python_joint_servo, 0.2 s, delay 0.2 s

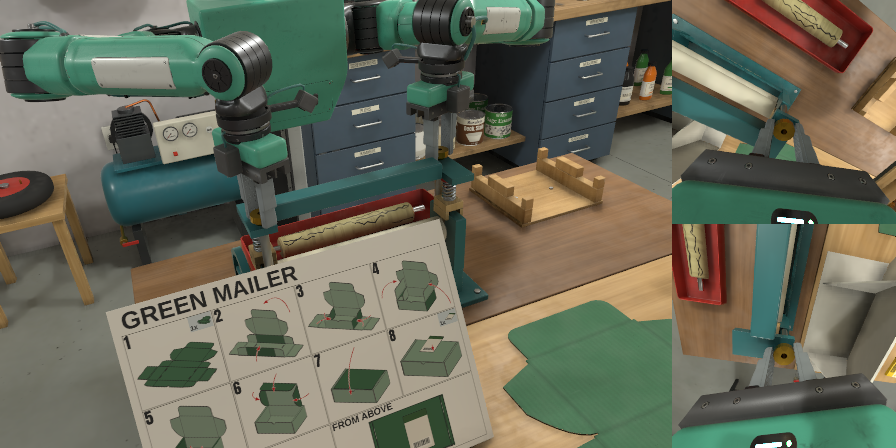R joints 106 32 -99 78 -76 92 115, 687 -198 1042, 0 0 -100, 94 34 0, 29. L joints 97 30 -83 90 96 -100 -100, 623 127 1042, 0 0 -100, -34 94 0, 28. Torso joints 579. Base. Camera 1369 -318 1420, -82 28 -51, 36 93 -8
right.servo_j([1.853, 0.560, -1.732, 1.358, -1.335, 1.608, 2.006])
right.gripper.move(0.029)
left.servo_j([1.689, 0.528, -1.447, 1.571, 1.673, -1.751, -1.737])
left.gripper.move(0.028)
torso.move(0.579)
base.move(0.000, 0.000, 0.000)

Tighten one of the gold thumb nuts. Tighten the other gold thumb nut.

right.servo_j([1.885, 0.556, -1.786, 1.358, -1.303, 1.579, 2.684])
right.gripper.move(0.000)
left.servo_j([1.673, 0.525, -1.425, 1.566, 1.660, -1.768, -2.419])
left.gripper.move(0.000)
